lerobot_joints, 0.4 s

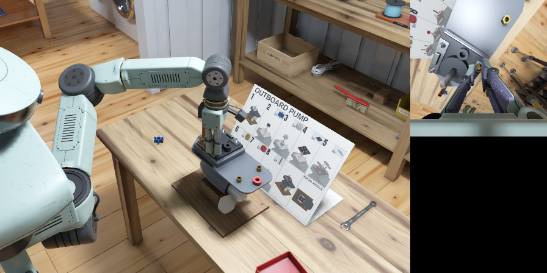R joints -62 113 75 104 64 98 10, 674 32 261, 0 0 -100, -84 -54 0, 12. Torso joints 615. Base. Camera 112 -639 1008, 48 61 -63, 79 -61 0
{"j1.pos": -61.8, "j2.pos": 113.2, "j3.pos": 75.1, "j4.pos": 104.3, "j5.pos": 63.6, "j6.pos": 97.6, "j7.pos": 10.2, "grip.pos": 10, "t1.pos": 615.3, "forward.pos": 0.0, "left.pos": 0.0, "turn_left.pos": 0.0}

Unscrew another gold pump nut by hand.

{"j1.pos": -61.9, "j2.pos": 113.4, "j3.pos": 75.1, "j4.pos": 104.3, "j5.pos": 63.4, "j6.pos": 97.4, "j7.pos": -43.5, "grip.pos": 7, "t1.pos": 615.8, "forward.pos": 0.0, "left.pos": 0.2, "turn_left.pos": 0.0}
